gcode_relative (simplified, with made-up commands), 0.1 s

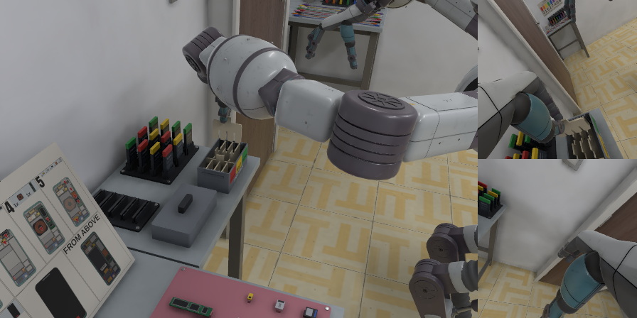R 601 -5 240, 0 0 -100, 100 0 0, 119, tips 21 -14 152, 30 130 154, 6 130 155. L 720 385 171, 4 -7 -100, -43 90 -7, 0, tips 21 -47 153, 25 -66 155, 9 -56 79. Base. Camera 84 1313 738, 45 -72 -53, -83 -55 4

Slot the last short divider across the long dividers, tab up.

T2 G91 G1 X-0.3 Y0.3 Z-0.5
